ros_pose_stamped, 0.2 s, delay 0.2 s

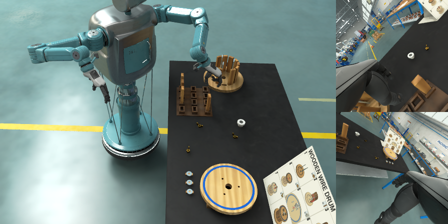R 359 -419 1103, 0 0 -100, 100 0 0, 96, tips 15 -12 123, 21 106 124, 4 106 125. L 628 145 1021, -1 0 -100, -78 -62 1, 29, tips 15 -17 125, 15 -77 125, 6 -43 74. Base. Camera 1451 -1032 2157, -51 51 -69, 69 72 2
right_pose: {position: {x: 0.3585, y: -0.4185, z: 1.1030}, orientation: {x: 0.707, y: 0.707, z: -0.001, w: 0.000}}
right_gripper: {position: 0.0960}
right_thumb: {thumb_x: 0.0150, thumb_y: -0.0119, thumb_z: 0.1231}
right_index: {index_x: 0.0212, index_y: 0.1056, index_z: 0.1242}
right_middle: {middle_x: 0.0041, middle_y: 0.1062, middle_z: 0.1253}
left_pose: {position: {x: 0.6275, y: 0.1448, z: 1.0208}, orientation: {x: 0.901, y: -0.434, z: -0.004, w: 0.003}}
left_gripper: {position: 0.0288}
left_thumb: {thumb_x: 0.0148, thumb_y: -0.0166, thumb_z: 0.1245}
left_index: {index_x: 0.0150, index_y: -0.0773, index_z: 0.1255}
left_middle: {middle_x: 0.0061, middle_y: -0.0435, middle_z: 0.0737}
base: {forward: 0.0000, left: 0.0000, turn_left: 0.000}

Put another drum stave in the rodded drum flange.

right_pose: {position: {x: 0.3582, y: -0.4186, z: 1.1030}, orientation: {x: 0.707, y: 0.707, z: 0.000, w: 0.000}}
left_pose: {position: {x: 0.6509, y: 0.0966, z: 0.9924}, orientation: {x: 0.924, y: -0.383, z: 0.001, w: 0.001}}
left_thumb: {thumb_x: 0.0149, thumb_y: -0.0166, thumb_z: 0.1245}
left_index: {index_x: 0.0148, index_y: -0.0767, index_z: 0.1255}
left_middle: {middle_x: 0.0062, middle_y: -0.0435, middle_z: 0.0739}
base: {forward: 0.0002, left: -0.0001, turn_left: 0.000}
